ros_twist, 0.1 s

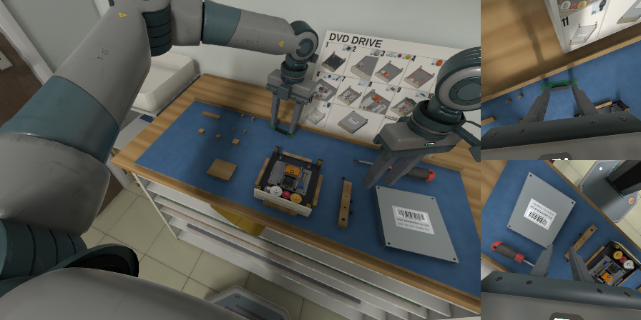R 515 -163 94, 0 0 -100, -50 87 0, 42. L 676 108 49, 0 0 -100, -24 -97 0, 57. Camera 127 29 511, 59 25 -77, 39 -92 0

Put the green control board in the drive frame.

right_twist: {linear: {x: 0.005, y: -0.066, z: 0.002}, angular: {x: -0.04, y: -0.01, z: -0.83}}
right_gripper: {position: 0.042}
left_twist: {linear: {x: 0.000, y: 0.001, z: 0.000}, angular: {x: 0.00, y: 0.00, z: 0.00}}
left_gripper: {position: 0.057}
